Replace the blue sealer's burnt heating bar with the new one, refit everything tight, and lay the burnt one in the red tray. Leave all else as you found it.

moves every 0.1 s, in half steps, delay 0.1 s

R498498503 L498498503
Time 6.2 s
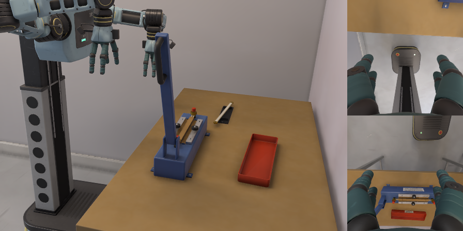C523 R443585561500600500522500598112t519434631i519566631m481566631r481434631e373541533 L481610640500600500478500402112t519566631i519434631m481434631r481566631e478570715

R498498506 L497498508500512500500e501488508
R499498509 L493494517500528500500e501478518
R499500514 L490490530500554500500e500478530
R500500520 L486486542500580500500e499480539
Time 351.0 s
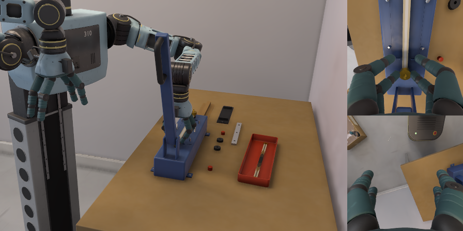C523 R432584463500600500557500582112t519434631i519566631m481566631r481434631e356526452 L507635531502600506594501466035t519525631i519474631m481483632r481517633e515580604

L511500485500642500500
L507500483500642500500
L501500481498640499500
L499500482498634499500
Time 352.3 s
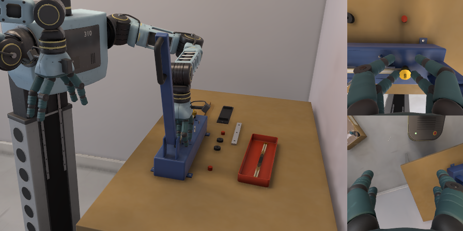C523 R432584463500600500557500582112t519434631i519566631m481566631r481434631e356526452 L510635526507600499477501403035t519525631i519474631m481482633r481519633e516576603

L495498521500374500500t500502500i500498500r500503499
L493498522500362500500t500499500i500501500e498508503
L490498520500360500500e497510500
L487500518500360500500m500497499r500503500e497510500
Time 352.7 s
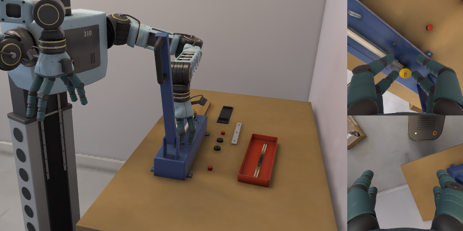C523 R432584463500600500557500582112t519434631i519566631m481566631r481434631e356526452 L510635529506600503548500412038t519527631i519473631m481479633r481522632e516578603

L482500514500358500500m500494499r500506499
L480498510500358500500m500495499r500504499
L478500506502358501500m500497499
L479500502502360501500
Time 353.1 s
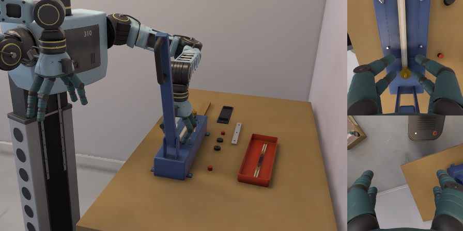C523 R432584463500600500557500582112t519434631i519566631m481566631r481434631e356526452 L507635531502600506595500469035t519526631i519474631m481475632r481526632e515580604

L478502499500360500500
L480500493500360500500
L483502490500358500500
L484502488500366500500
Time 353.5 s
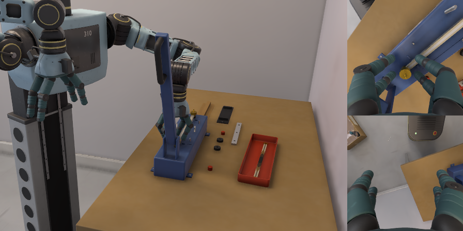C523 R432584463500600500557500582112t519434631i519566631m481566631r481434631e356526452 L503635530496600505580500560035t519526631i519474631m481474631r481526631e514584604

L490502490500406500500
hold
hold
hold
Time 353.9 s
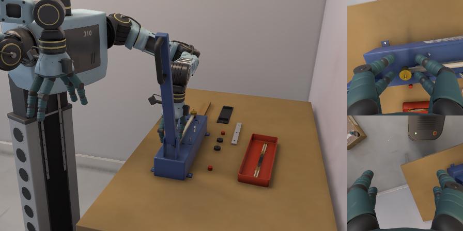C523 R432584463500600500557500582112t519434631i519566631m481566631r481434631e356526452 L501635529494600503540500592035t519526631i519474631m481474631r481526631e513587603

hold
Lm500508500r500492500
Lm500511500r500489500
Lm500511500r500489500
hold
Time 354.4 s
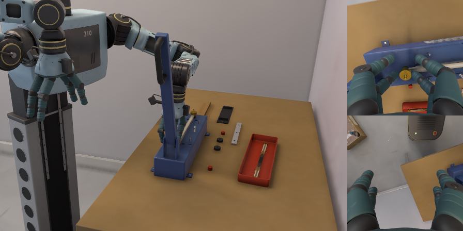C523 R432584463500600500557500582112t519434631i519566631m481566631r481434631e356526452 L501635529494600503540500592035t519526631i519474631m481481631r481520632e513587603

Lm500508499r500489498
Lm500511498r500486497
Lm500514497r500484496
Lm500516495r500482494
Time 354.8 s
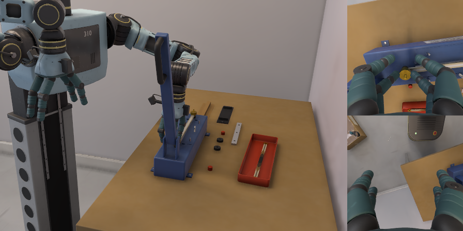C523 R432584463500600500557500582112t519434631i519566631m481566631r481434631e356526452 L501635529494600503540500592035t519526631i519474631m481482633r481518633e513586603

Lm500518493
Lr500482493
hold
hold
L503502510500546500500
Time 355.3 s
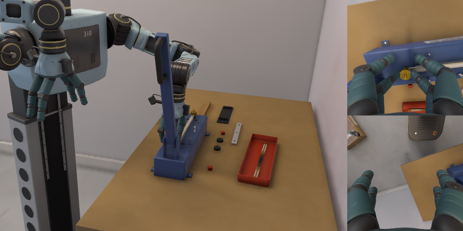C523 R432584463500600500557500582112t519434631i519566631m481566631r481434631e356526452 L501635529494600503540500592035t519526631i519474631m481483633r481518633e513586603

L508502516500594500500
L514502518500630500500
L517502515500640500500
L519502511500642500500
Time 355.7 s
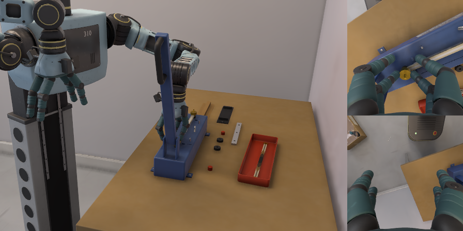C523 R432584463500600500557500582112t519434631i519566631m481566631r481434631e356526452 L503635530496600505575500566035t519526631i519474631m481483633r481518633e513585604

L520502507500642500500
L520502500502642501500e508476496
L520500497501642498500
L519500491501642498500
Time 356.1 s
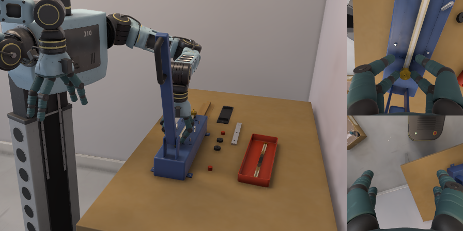C523 R432584463500600500557500582112t519434631i519566631m481566631r481434631e356526452 L506635532500600506599500487035t519526631i519474631m481483632r481518633e515581604

L515500489500642500500
L512502484500642500500
L507500483500642500500
L503500482498642499500
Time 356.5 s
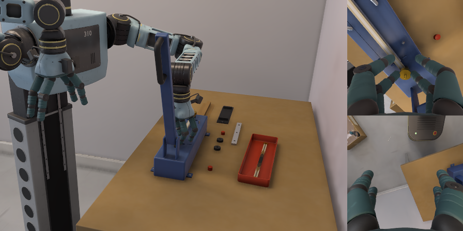C523 R432584463500600500557500582112t519434631i519566631m481566631r481434631e356526452 L509635530505600505564501423035t519526631i519474631m481483632r481518633e516578603

L499500482498634499500
L497500488498594499500
hold
hold
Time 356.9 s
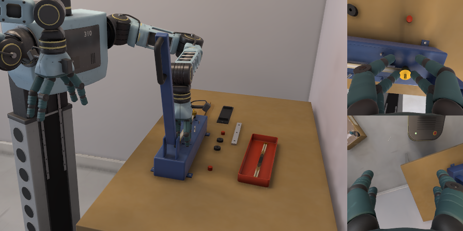C523 R432584463500600500557500582112t519434631i519566631m481566631r481434631e356526452 L510635526506600499480500402035t519526631i519474631m481483632r481518633e516576603

hold
L497500500500500500500
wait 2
L498498503m500503499r500497499
L498496503500492500500m500501500r500499500
L499496509500452500500t500501500i500499500m500499500r500501500
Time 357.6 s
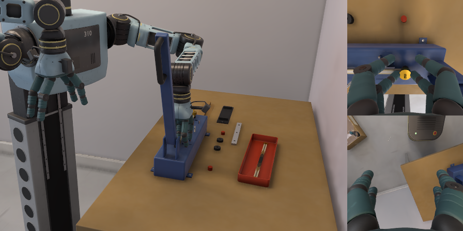C523 R432584463500600500557500583112t519434631i519566631m481566631r481434631e356526452 L510635526506600498474500403035t519526631i519474631m481482632r481518633e516576603

L498498516500406500500t500504500i500496500m500497500r500502500
L496498522500374500500t500501500i500499500r500502499e499504502
L493500522500362500500t500499500i500502500
L490498520500360500500r500501500
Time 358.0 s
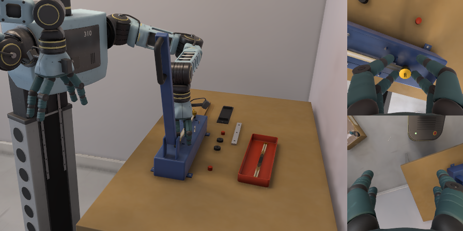C523 R432584463500600500557500582112t519434631i519566631m481566631r481434631e356526452 L510635528506600501518500402040t519528631i519472631m481480633r481520633e516577603

L487500518500360500500i500502500
L484500515502360501500t500499500m500494499r500506499
L480500510502358501500
L478498506502358501500m500496499r500504499
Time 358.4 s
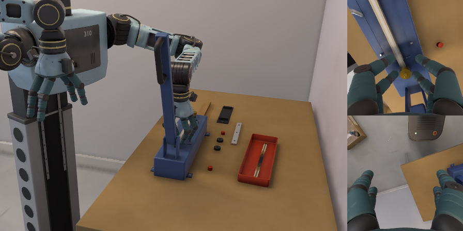C523 R432584463500600500557500582112t519434631i519566631m481566631r481434631e356526452 L508635531503600506586500449035t519526631i519475631m481478633r481523633e515579604

L478498503500358500500r500501499
L478500499500360500500
L480502493500360500500
L481502489500360500500
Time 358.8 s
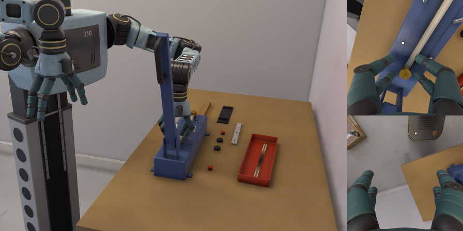C523 R432584463500600500557500582112t519434631i519566631m481566631r481434631e356526452 L504635531498600506595500532035t519525631i519475631m481474632r481526631e514583604

L485504487500366500500
L490502490500406500500
hold
hold
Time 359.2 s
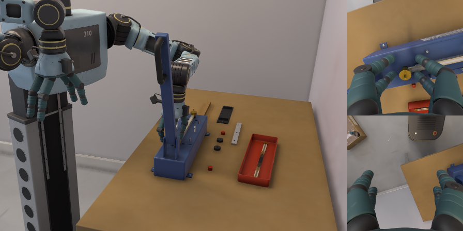C523 R432584463500600500557500582112t519434631i519566631m481566631r481434631e356526452 L502636529494600503545500589035t519525631i519475631m481474632r481526631e513586603

hold
L500500503500500500500
Lm500508499r500492500
Lm500512499r500489500
Lr500489500
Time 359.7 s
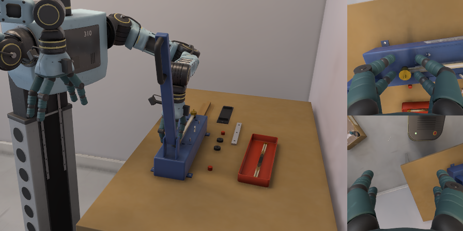C523 R432584463500600500557500582112t519434631i519566631m481566631r481434631e356526452 L502636529494600503540500592035t519525631i519475631m481475631r481525631e513587603

Lm500507500
Lm500511499r500491499
Lm500512499r500487498
Lm500514497r500486497
